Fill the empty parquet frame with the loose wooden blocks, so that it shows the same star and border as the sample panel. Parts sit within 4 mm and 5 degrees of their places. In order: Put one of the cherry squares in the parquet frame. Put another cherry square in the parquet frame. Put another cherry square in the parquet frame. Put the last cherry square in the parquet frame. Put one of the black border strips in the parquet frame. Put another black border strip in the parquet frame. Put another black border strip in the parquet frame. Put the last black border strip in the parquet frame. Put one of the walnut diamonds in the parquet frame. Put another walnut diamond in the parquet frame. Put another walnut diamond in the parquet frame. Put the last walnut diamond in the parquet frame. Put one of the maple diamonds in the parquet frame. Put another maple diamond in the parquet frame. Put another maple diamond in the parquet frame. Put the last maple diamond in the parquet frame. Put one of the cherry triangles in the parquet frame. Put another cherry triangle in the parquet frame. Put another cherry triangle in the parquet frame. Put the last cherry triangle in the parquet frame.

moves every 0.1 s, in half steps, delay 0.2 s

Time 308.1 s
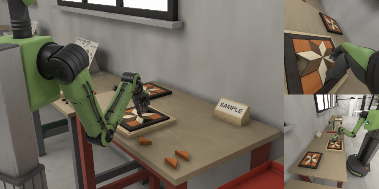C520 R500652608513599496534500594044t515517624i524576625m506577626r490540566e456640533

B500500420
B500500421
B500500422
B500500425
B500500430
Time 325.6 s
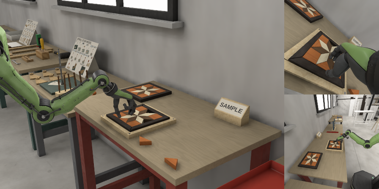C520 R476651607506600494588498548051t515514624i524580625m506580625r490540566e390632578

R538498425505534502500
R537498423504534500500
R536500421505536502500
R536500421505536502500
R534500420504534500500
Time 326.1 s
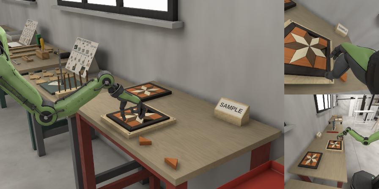C520 R486649588503600497598497518058t515510624i524583625m506583625r490540566e397629565

R532504421504534500500
R529512425506534499500
R526518431507532501500
R515520450505524502500
R508518471504514500500
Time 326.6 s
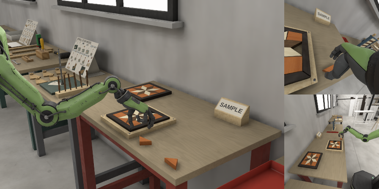C520 R495651568502600503599499485058t515510624i524583625m506583625r490540566e402625554

R503512487502508499500
hold
R499500498
hold
hold
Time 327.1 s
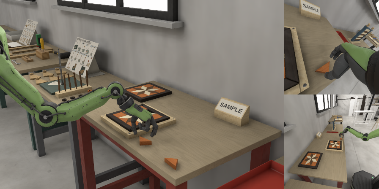C520 R497654563502600505597500475058t515510624i524583625m506583625r490540566e402625552

R500510500
R500520500
R498528501
R498532501500500500500
R501530502
R501522502500500500500
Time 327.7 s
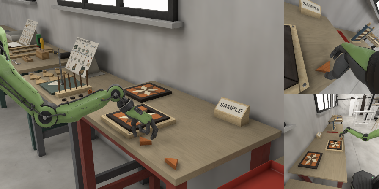C520 R496658563502600506597500476058t515510624i524583625m506583625r490540566e401626552

R500510500
hold
hold
Rt500510500i500491500m500492500
Rt500513500i500487500m500488500
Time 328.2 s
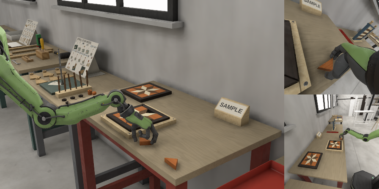C520 R496662563501600506597500476058t515510624i524583625m506583625r490540566e400627552

Rt500512500i500488500m500488500
Rt499500500i499500500m500499500
Rt500503500i499501500m500502500r500500499
Rt501508498i499498499m500500499r500500497
Rt501510498i499495499m500497499
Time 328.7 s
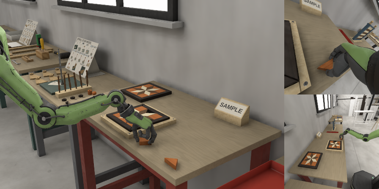C520 R496662563501600506597500476040t515519624i524575625m506574625r490540566e400627552

Rr500500497
Rt500509499i499492499m500493499r500500497
hold
Rt500509498r500500497
Rt500511498i499492499r500501497
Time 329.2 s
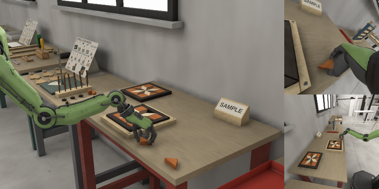C520 R496662563501600506597500476034t515523624i524573625m505570624r490540561e400627552

hold
R501494502
R501482502i498491498r500501498
R500468500
R500458500
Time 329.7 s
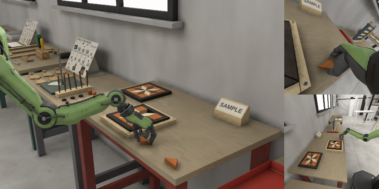C520 R497661563501600506597500476032t515524624i525573625m505570624r490541558e400626552

R500456500498500501500t501509498r500501499
R498458501
R498468501
R501484502
hold
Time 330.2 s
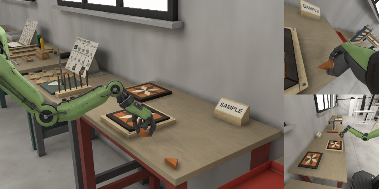C520 R496650563501600505597500476032t515524624i525572625m505570624r490543556e403624552

hold
R500500500
B504500497
B516500489
B532499477
R507506501500500500500 B545499467
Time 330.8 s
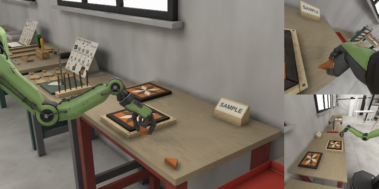C520 R497649562501600505597500475032t515524624i525572625m505569624r490543556e405624552

R509508500 B551498463
B550498464
B542499469
B528499480
Rt502510498i497492499m502498500r500501500 B512500491
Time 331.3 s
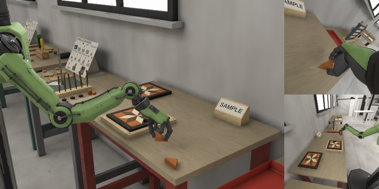C520 R516650544502600504593500463032t515524624i525572625m505569624r490543556e423624546

R494494502 B502500504
B499500516
B499500527
R504502502 B500500538
B500500547
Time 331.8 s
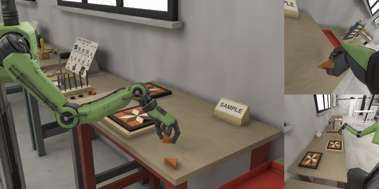C520 R520649546502600505593499464032t516524624i525573626m506570625r490544556e427624548

R499500503 B500500555
B500500562
R499498503500498500500 B500500568
B500500573
B500500577
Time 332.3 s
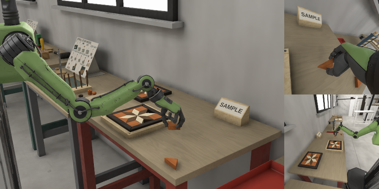C520 R528650581501600505599500483032t516524624i525573626m506570625r490544556e437624566

R500500500500500500500 B500500580
B500500580
B500500579
B500500576
B500500573
